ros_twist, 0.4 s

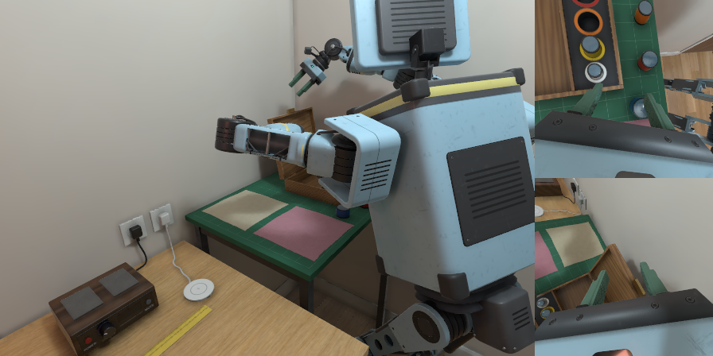R 653 85 1281, 32 67 -67, 86 9 51, 56. L 368 67 944, 0 -48 -88, -99 -13 7, 72. Base. Camera -519 671 1411, 87 -32 -37, -37 -93 -6

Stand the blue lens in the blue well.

right_twist: {linear: {x: 0.000, y: 0.000, z: 0.000}, angular: {x: 0.00, y: 0.00, z: 0.00}}
right_gripper: {position: 0.056}
left_twist: {linear: {x: -0.090, y: 0.077, z: -0.031}, angular: {x: -0.57, y: -0.11, z: -0.36}}
left_gripper: {position: 0.077}
cmd_vel: {linear: {x: 0.000, y: 0.000}, angular: {z: 0.000}}
